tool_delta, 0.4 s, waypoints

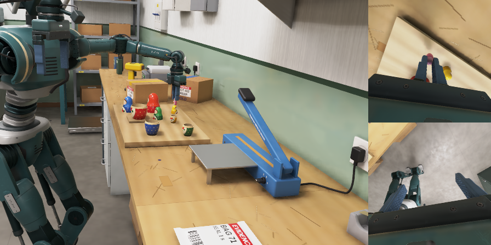R -339 151 968, 0 100 0, -17 0 -99, 110. L -22 410 1816, 0 100 -1, 58 0 -82, 12. Base. Camera 1373, 2 28 96, 100 -5 0

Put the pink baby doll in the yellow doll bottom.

R500500500 L459557459500500500496 B500499500
